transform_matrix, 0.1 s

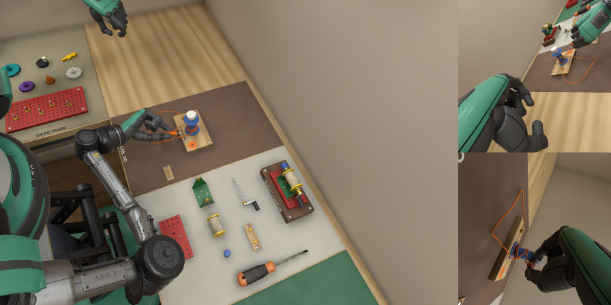R 418 103 74, 81 -41 -43, 45 89 0, 0, tips 16 40 124, 16 59 125, 7 45 63, -10 43 56, -22 42 51. L 395 432 171, 15 -22 -97, -57 78 -26, 14, tips 18 -27 106, 17 -67 107, 6 -44 74, -10 -40 66, -22 -40 59. Base. Camera 331 -373 785, 27 42 -87, 89 -45 6
right matrix: -0.382 0.449 0.808 0.418 0.194 0.893 -0.405 0.103 -0.904 0.002 -0.428 0.074; gripper: 0.000; thumb: 0.016 0.040 0.124; index: 0.016 0.059 0.125; middle: 0.007 0.045 0.063; ring: -0.010 0.043 0.056; little: -0.022 0.042 0.051
left matrix: -0.807 -0.573 0.145 0.395 -0.591 0.777 -0.217 0.432 0.011 -0.261 -0.965 0.171; gripper: 0.014; thumb: 0.018 -0.027 0.106; index: 0.017 -0.067 0.107; middle: 0.006 -0.044 0.074; ring: -0.010 -0.040 0.066; little: -0.022 -0.040 0.059
base: 0.000 0.000 0.000

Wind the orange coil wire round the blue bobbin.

right matrix: -0.438 0.457 0.774 0.439 0.216 0.890 -0.402 0.051 -0.873 -0.009 -0.488 0.071; thumb: 0.018 0.065 0.113; index: 0.021 0.032 0.112; ring: -0.010 0.043 0.055; little: -0.021 0.041 0.051
left matrix: -0.807 -0.573 0.145 0.395 -0.591 0.777 -0.216 0.432 0.011 -0.260 -0.966 0.171; thumb: 0.017 -0.027 0.107; little: -0.021 -0.040 0.059
